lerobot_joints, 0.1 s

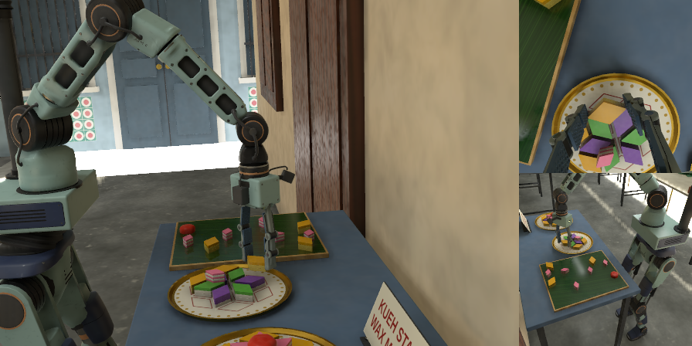R joints 37 45 24 100 -26 41 -37, 514 -163 63, 0 0 -100, 63 -78 0, 61. Torso joints 428. Base. Camera 489 -1303 524, 3 97 -24, 100 -5 -5
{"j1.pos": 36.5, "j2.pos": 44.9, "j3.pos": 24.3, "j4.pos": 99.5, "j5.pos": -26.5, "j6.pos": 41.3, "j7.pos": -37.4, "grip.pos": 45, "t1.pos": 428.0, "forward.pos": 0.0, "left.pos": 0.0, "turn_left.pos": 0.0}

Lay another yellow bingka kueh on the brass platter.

{"j1.pos": 36.4, "j2.pos": 45.4, "j3.pos": 24.0, "j4.pos": 99.6, "j5.pos": -26.7, "j6.pos": 40.8, "j7.pos": -37.3, "grip.pos": 44, "t1.pos": 427.9, "forward.pos": 0.0, "left.pos": -0.1, "turn_left.pos": 0.0}
